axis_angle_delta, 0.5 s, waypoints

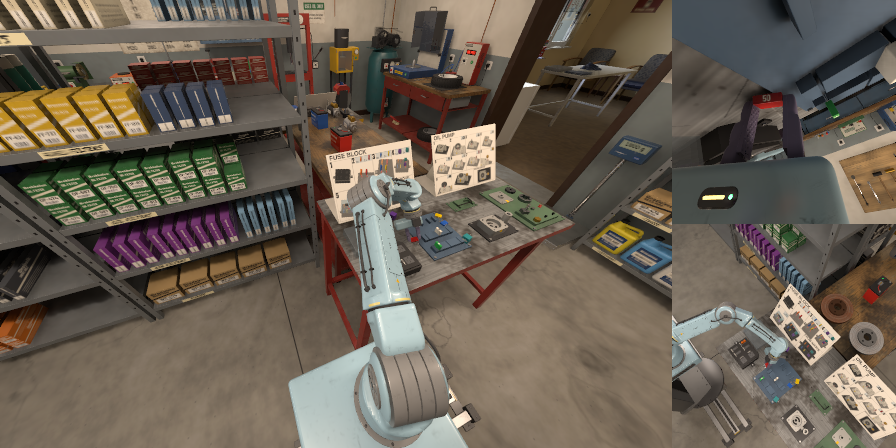R 476 -397 906, -50 -11 -86, -27 -92 28, 29. Base. Camera 16 154 1581, 67 -27 -69, -38 -93 0

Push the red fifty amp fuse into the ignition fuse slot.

position: 0.0 0.1 1.3; rotation: -0.91 0.41 0.01 0.8; gripper: 0.0
base: 0.0 0.0 0.0
